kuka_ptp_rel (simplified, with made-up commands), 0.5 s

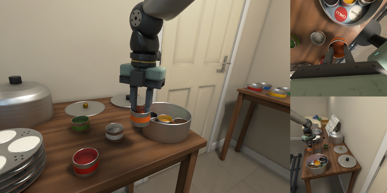R joints -36 10 -14 116 3 55 70, 423 163 134, 0 0 -100, -76 -64 0, 30. Torso joints 433. Camera 96 353 306, 80 -50 -33, -50 -86 7

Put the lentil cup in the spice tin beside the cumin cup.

PTP_REL {A1 10.89, A2 0.78, A3 -5.20, A4 -1.71, A5 1.27, A6 1.21, A7 -16.64}
GRIP(31.9)
